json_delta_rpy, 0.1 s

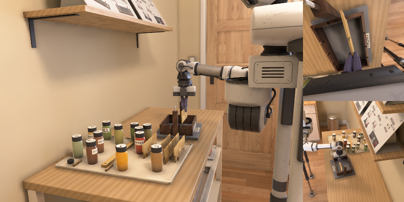R 539 -454 120, -1 6 -100, -100 -9 1, 3. Base. Camera 249 817 422, 34 -92 -19, -94 -34 -4

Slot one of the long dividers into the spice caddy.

{"arm": {"position": {"x": -0.3, "y": 1.6, "z": -1.8}, "rotation": {"roll": -0.4, "pitch": 0.1, "yaw": 0.0}, "grip": 0.00}, "base": {"forward": 0.1, "left": 0.3, "turn_left": 0.0}}
